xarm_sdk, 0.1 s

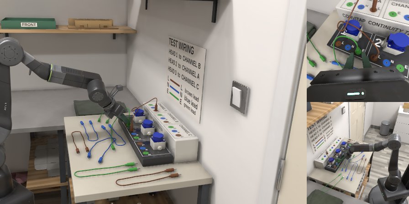R 569 -274 70, 67 -8 -74, -12 -99 0, 24. Base. Camera -481 -1269 636, 75 59 -31, 63 -78 4
arm.set_servo_cartesian([568.8, -274.2, 69.7, 179.7, -42.3, -6.5])
arm.set_gripper_position(182)
base.move(0.0, 0.0, 0.0)

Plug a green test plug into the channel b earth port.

arm.set_servo_cartesian([540.3, -270.9, 96.4, 173.4, -39.8, 1.5])
arm.set_gripper_position(205)
base.move(-0.1, 0.0, 0.0)
